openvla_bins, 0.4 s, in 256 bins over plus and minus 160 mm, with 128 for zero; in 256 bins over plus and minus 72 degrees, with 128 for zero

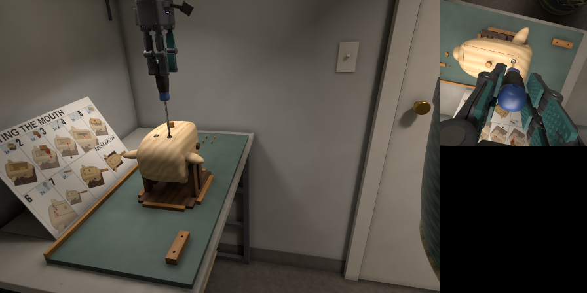R -140 -197 693, 4 90 42, -31 42 -85, 31. Base. Camera 1329, -4 -91 -42

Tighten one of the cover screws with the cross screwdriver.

127 130 127 131 191 157 0 128 128 128
